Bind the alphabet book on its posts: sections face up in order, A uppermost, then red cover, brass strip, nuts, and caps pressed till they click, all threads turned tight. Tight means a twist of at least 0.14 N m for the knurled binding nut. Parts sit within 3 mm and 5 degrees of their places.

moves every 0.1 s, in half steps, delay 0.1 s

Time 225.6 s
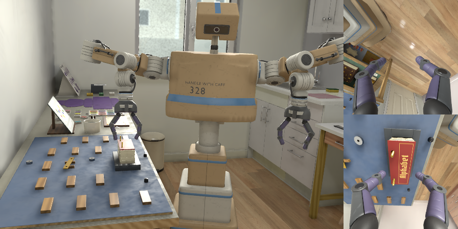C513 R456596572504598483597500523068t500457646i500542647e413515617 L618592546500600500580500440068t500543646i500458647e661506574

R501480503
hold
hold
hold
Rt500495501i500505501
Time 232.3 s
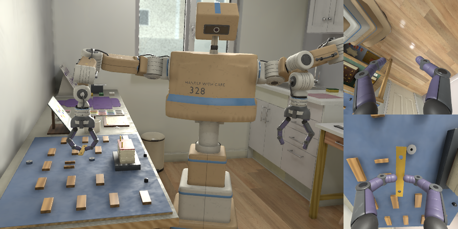C513 R420610563499600499599501512012t500484630i500513631e413523614 L618592546500600500580500440068t500543646i500458647e661506574

R606452525503492499500e514460485
R611452525501490498500e524452476
R607464528502492496500e529458470
R603472526502492496500
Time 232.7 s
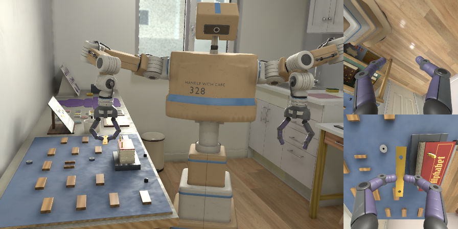C513 R442601568499600499598501518012t500484631i500513631e416514611 L618592546500600500580500440068t500543646i500458647e661506574

R581486522503494499500
R555498515503496499500
R529502508
hold
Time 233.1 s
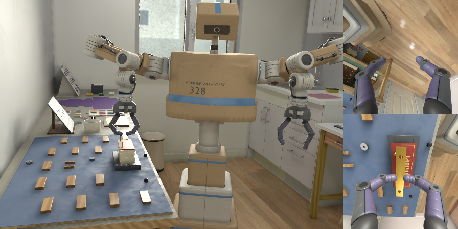C513 R456599571499600500598501522012t500484631i500513631e420511605 L618593546500600500580500440068t500543646i500458647e661506574

R501496503499498497500
hold
R501498503
hold
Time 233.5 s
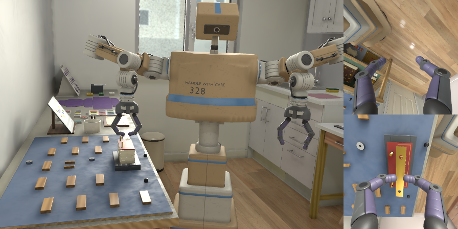C513 R457599571501600500597500523012t500484631i500513631e420512606 L618592546500600500580500440068t500543646i500458647e661506574

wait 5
R499498502
hold
hold
hold
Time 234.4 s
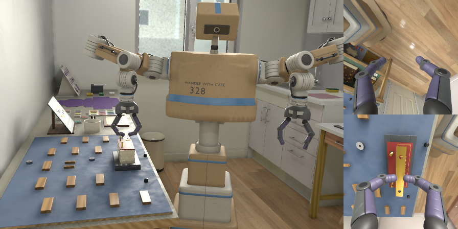C513 R457599571501600500597500523012t500484631i500513631e420512606 L618592546500600500580500440068t500543646i500458647e661506574

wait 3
R489500499
R479504498
R474510498
R479514498
R487516498
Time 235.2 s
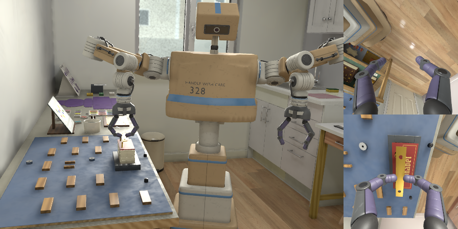C513 R453601571501600500597499523012t500484631i500513631e418514608 L618592546500600500580500440068t500543646i500458647e661506574

R497514501
hold
R501500503
hold
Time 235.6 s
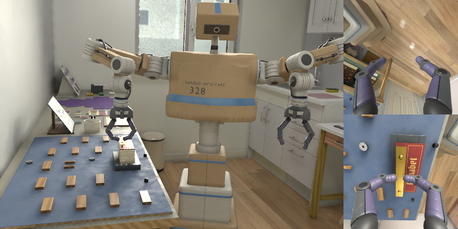C513 R452604570501600500597500523012t500484631i500513631e418515607 L618592546500600500580500440068t500543646i500458647e661506574

hold
R501504503
R501512503
R502514501
R500510500t500502499i500495498
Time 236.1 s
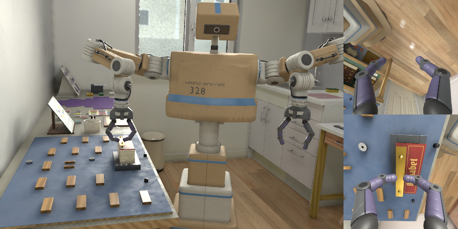C513 R451606570501600500597500523012t500484631i500513631e418516607 L618592546500600500580500440068t500543646i500458647e661506574

R499506502t500501499i500498499
R501502503t500499500i500501500
Rt500497500i500504500
Rt500494501i500506500
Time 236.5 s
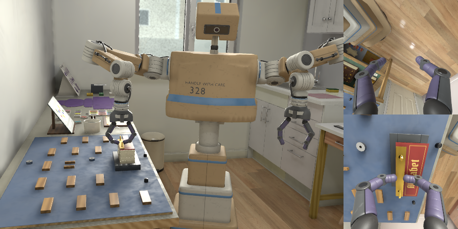C513 R451607570500600500597500523013t500484630i500513631e418517606 L618592546500600500580500440068t500543646i500458647e661506574

Rt500493500i500509500
Rt500496500
Rt500499499
hold
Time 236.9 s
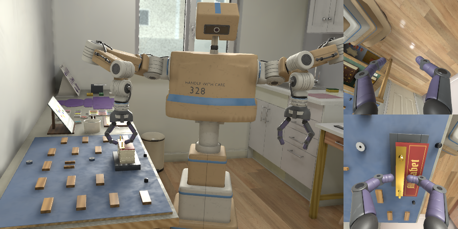C513 R451607570501600500597500523027t500477631i500521631e418517606 L618592546500600500580500440068t500543646i500458647e661506574

R501494503t500497500i500504500
R501480503
R495466502499502502500t500497500
R471462499498512504500e495480518
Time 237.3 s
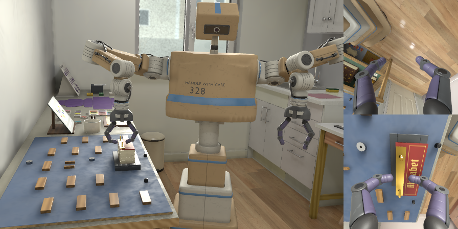C513 R451605570500600500597500523033t500475630i500525631e417515608 L618592546500600500580500440068t500543646i500458647e661506574

R445468498497522505500
R423488496495530506500
R411510494494536508500
R407520493493538510500
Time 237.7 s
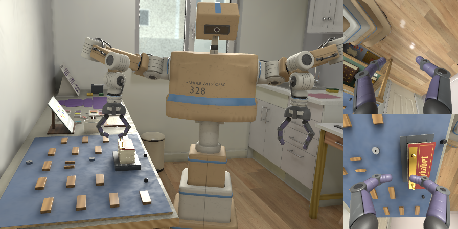C513 R439601569497600497600503506035t500474630i500526631e414516615 L618592546500600500580500440068t500543646i500458647e661506574

R407522493491538509500
R406520494491536509500
R406520494489536508500
R407520493489538508500e491516518
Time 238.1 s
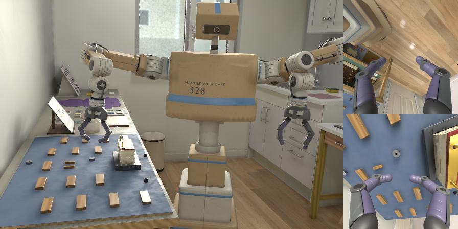C513 R419606568490599493597508479035t500474630i500526631e410522621 L618592546500600500580500440068t500543646i500458647e661506574

R407520493489538508500e495514511
R408518491487536507500
R407520493486536509500
R409520494485536508500
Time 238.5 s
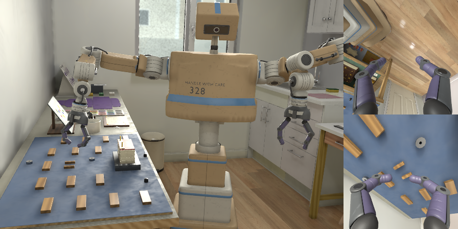C513 R399611566484598489588509453035t500474630i500526631e409525624 L618592546500600500580500440068t500543646i500458647e661506574

R407520493486536506500e496530498
R408518491486534506500e498530495
R410520492484534505500
R412518491484534505500
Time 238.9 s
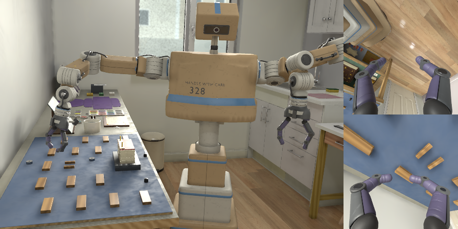C513 R379615565477596485573507432035t500474630i500526631e409531623 L618592546500600500580500440068t500543646i500458647e661506574

R416516493484532505500
R437512492487524504500
R458506494492516503500
R481500497495508502500
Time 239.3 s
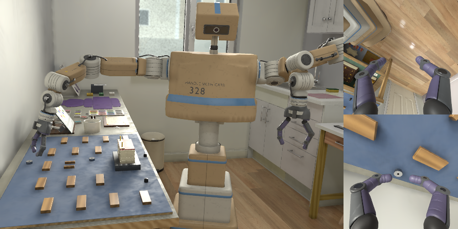C513 R363619563472594482557501418035t500474630i500526631e410534619 L618592546500600500580500440068t500543646i500458647e661506574

hold
hold
hold
hold
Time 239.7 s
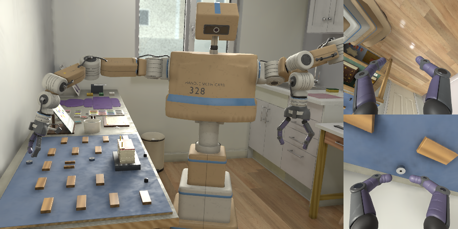C513 R361620563471594481555500417035t500474630i500526631e410534619 L618592546500600500580500440068t500543646i500458647e661506574

hold
R506496501
hold
hold
hold
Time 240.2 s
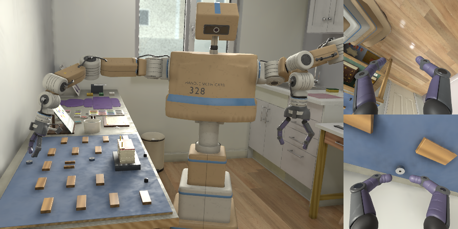C513 R362620563471594481555500417035t500474630i500526631e410534619 L618592546500600500580500440068t500543646i500458647e661506574

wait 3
R500506500
R496516500
R492528498
R491532495
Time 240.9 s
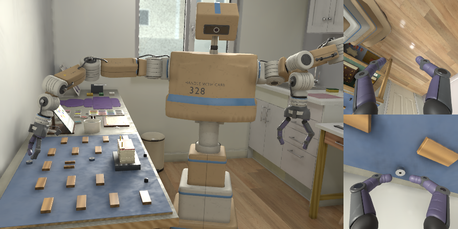C513 R360623562471594481555500417035t500474630i500526631e411536616 L618592546500600500580500440068t500543646i500458647e661506574

R493524496
R496514498t500507500i500494500
R500506500i500488500
hold
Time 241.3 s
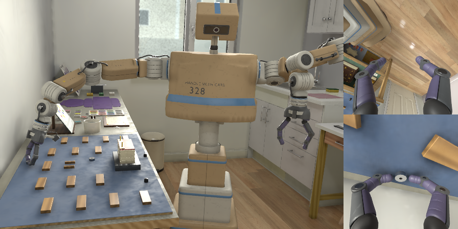C513 R359628561471594481555500417025t500479630i500521631e412539613 L618592546500600500580500440068t500543646i500458647e661506574

R503500504i500495500
Rt500498499i500499499
Rt500500498i500497497
Rt500502498i500494497
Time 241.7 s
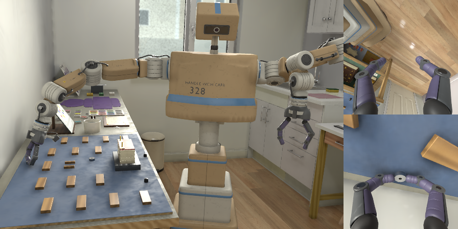C513 R359628561471594481555500417021t500479629i500517630e412539613 L618592546500600500580500440068t500543646i500458647e661506574

Rt500503499
Rt500505499i500493498
hold
Ri500493498
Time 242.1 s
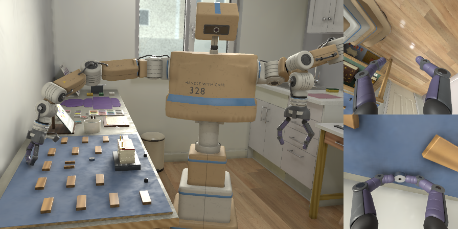C513 R359628561471594481555500417019t500480629i500516629e412539613 L618592546500600500580500440068t500543646i500458647e661506574

R502494501
R504482502
R510466503t500504499
R538454504t500502500i500496499
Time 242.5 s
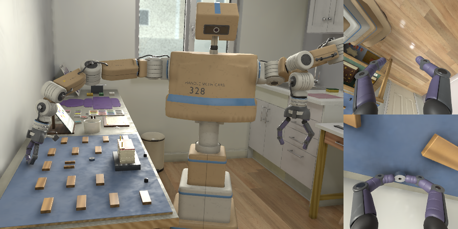C513 R359625561471594481555500417019t500480629i500516630e411537615 L618592546500600500580500440068t500543646i500458647e661506574

R570450504i500497499
R594454506
R605460507t500503498i500496498
R607466506503500499500t500504498i500495498e498482513 Le497502496
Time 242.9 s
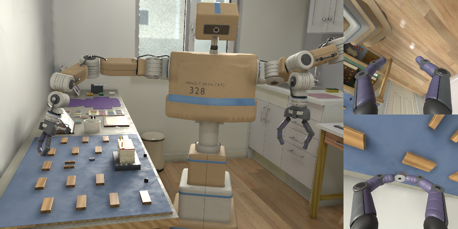C513 R377617562471594480555500417020t500480630i500516630e408533625 L618592546500600500580500440068t500543646i500458647e661506574

R607466506i500494497
R607466506t500505498i500493497
R607468506i500492496
R609468507
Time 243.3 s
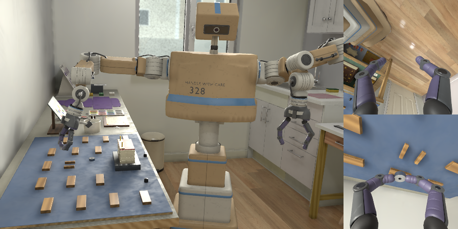C513 R398610562471594481555501417019t500480630i500516630e408530625 L618592546500600500580500440068t500543646i500458647e661506574

R612466506t500506498i500491497e515468458
R610466505e522450448
R610466505e535434437
R608468508e546428433
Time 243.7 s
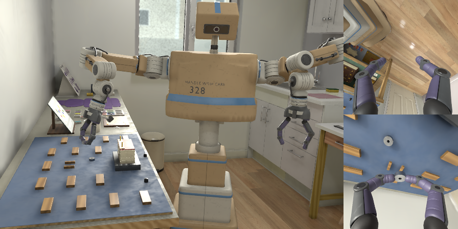C513 R421604563471594481555500417019t500481630i500516631e412521615 L618593546500600500580500440068t500543646i500458647e661506573

R608468508e559422429
R608474508e566432428
R608480508e580438427
R609492507e588452426
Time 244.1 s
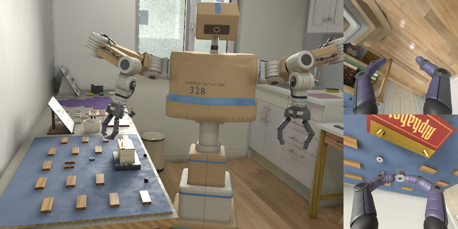C513 R443599563471594481555500417019t500481630i500516631e426506601 L618592546500600500580500440068t500543646i500458647e661506574

R604500508e586472429
R580506507e566490446
R549508505
R525504504t500504498i500492496
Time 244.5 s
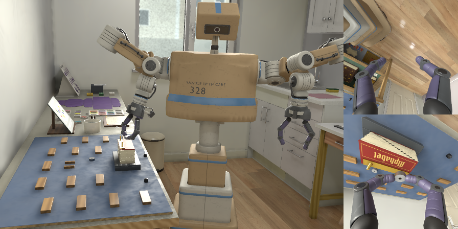C513 R460600564471594482555501417019t500481630i500516631e440502589 L618593546500600500580500440068t500543646i500458647e661506574

Rt500503498i500495497
Rt500502499i500496498
hold
R499498502
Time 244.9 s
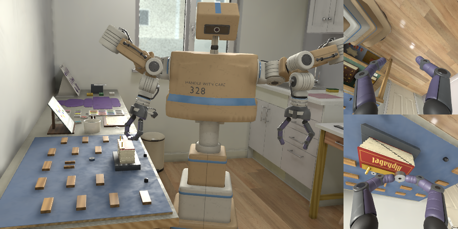C513 R461600564471594482555501417019t500480630i500516631e441502588 L618592546500600500580500440068t500543646i500458647e661506574

hold
R496500503
hold
hold
hold
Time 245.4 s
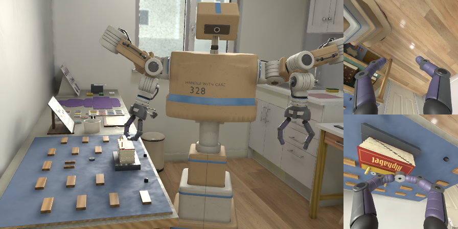C513 R460600564471594482555501417019t500480630i500516631e441503589 L618592546500600500580500440068t500543646i500458647e661506574

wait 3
R491498495
R480496490
R472496485
R471498483
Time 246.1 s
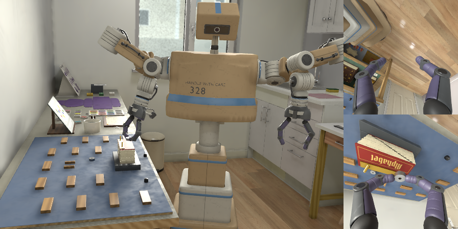C513 R458600563471594482555501417019t500480630i500516631e438503590 L618593546500600500580500440068t500543646i500458647e661506574

R474500484
R480504490
R489506495
R498508499
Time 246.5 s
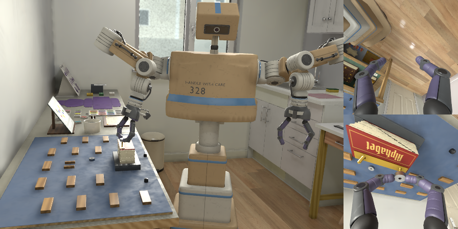C513 R453601559471594482555501417019t500480630i500516631e435505592 L618592546500600500580500440068t500543646i500458647e661506574

R502506501
R501506503
hold
hold
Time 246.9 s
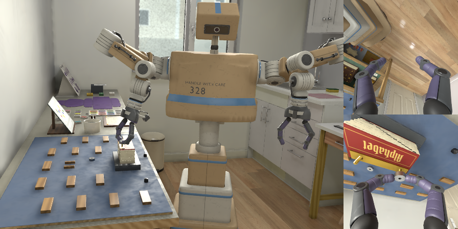C513 R453603559471594482555501417019t500480630i500516631e435506591 L618592546500600500580500440068t500543646i500458647e661506574

hold
R499502502
R499508502
R499510502
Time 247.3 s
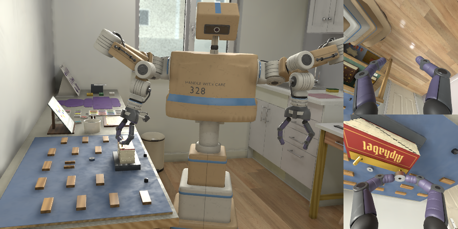C513 R453603559471594482555501417019t500480630i500516631e435507591 L618592546500600500580500440068t500543646i500458647e661506574

R502510501
hold
R499500502
Rt500504499i500495498
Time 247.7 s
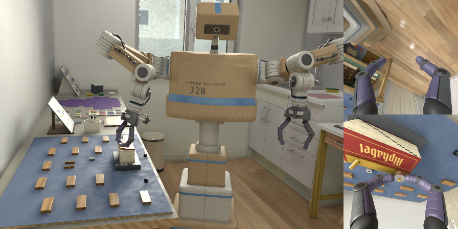C513 R453605559471594482555501417019t500479630i500515630e435508590 L618592546500600500580500440068t500543646i500458647e661506574

Rt500504498
Rt500503499i500497498
Rt500501500i500499500
Rt500499500i500501500
Rt500496500i500503500
Rt500495500i500505500
Rt500495500i500507500
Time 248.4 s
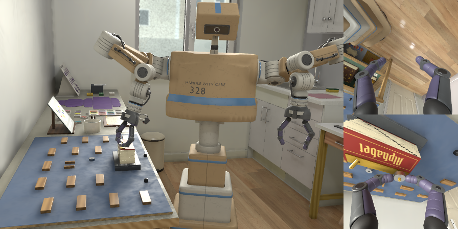C513 R453605559471594482555501417026t500476630i500518631e435508590 L618593546500600500580500440068t500543646i500458647e661506574

Rt500499500
Rt500501500
R501498503
hold
Rt500501500
R499494502
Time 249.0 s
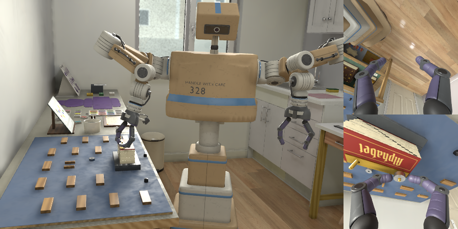C513 R453605559471594482555501417032t500475630i500524631e435508590 L618592546500600500580500440068t500543646i500458647e661506574

R499492502
R501494503501504494500
R501496503504506488500
R498498504510508480500
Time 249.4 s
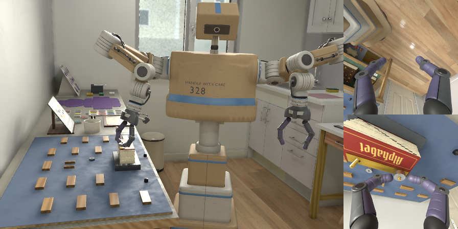C513 R453605559474595483554500416031t500476630i500524631e433508592 L618593546500600500580500440068t500543646i500458647e661506574

R497498505516512474500
R500498504517514471500
R500498504516512470500
R500498504512508477500
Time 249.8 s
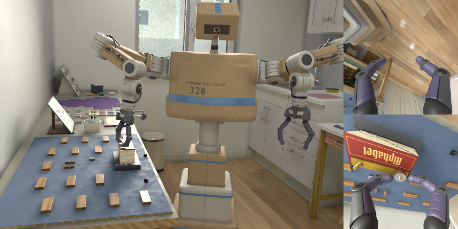C513 R453605560490599494546500411031t500476630i500524631e426511598 L618592546500600500580500440068t500543646i500458647e661506574

R499496502508506484500e494502508
hold
hold
hold
